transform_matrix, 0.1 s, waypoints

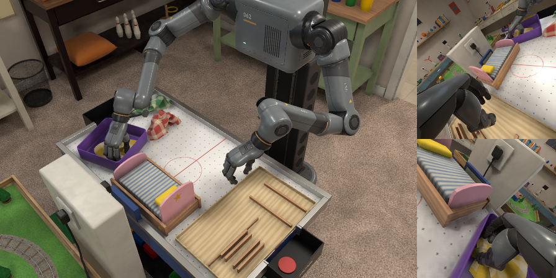R 663 -227 24, 0 1 -100, 95 32 0, 32, tips 17 23 124, 26 71 125, 6 71 124, -15 72 121. L 515 232 149, 1 0 -100, -87 49 0, 30, tips 17 -24 123, 26 -70 124, 6 -70 124, -15 -70 121. Base. Camera 1134 753 1070, -50 -52 -69, -70 72 -4
right matrix: -0.322 0.947 -0.001 0.663 0.947 0.322 0.009 -0.227 0.009 0.002 -1.000 0.024; gripper: 0.032; thumb: 0.017 0.023 0.124; index: 0.026 0.071 0.125; middle: 0.006 0.071 0.124; ring: -0.015 0.072 0.121
left matrix: -0.487 -0.873 0.007 0.515 -0.873 0.487 0.005 0.232 -0.008 -0.004 -1.000 0.149; gripper: 0.030; thumb: 0.017 -0.024 0.123; index: 0.026 -0.070 0.124; middle: 0.006 -0.070 0.124; ring: -0.015 -0.070 0.121
base: 0.000 0.000 0.000

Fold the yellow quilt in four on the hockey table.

right matrix: -0.321 0.947 -0.011 0.663 0.947 0.321 0.007 -0.228 0.011 -0.008 -1.000 0.022; gripper: 0.026; thumb: 0.017 0.029 0.124; index: 0.026 0.066 0.125; middle: 0.006 0.067 0.124; ring: -0.015 0.067 0.121
left matrix: -0.487 -0.873 0.007 0.515 -0.873 0.487 0.005 0.232 -0.007 -0.004 -1.000 0.148; thumb: 0.017 -0.023 0.123; index: 0.025 -0.070 0.124; ring: -0.014 -0.070 0.121
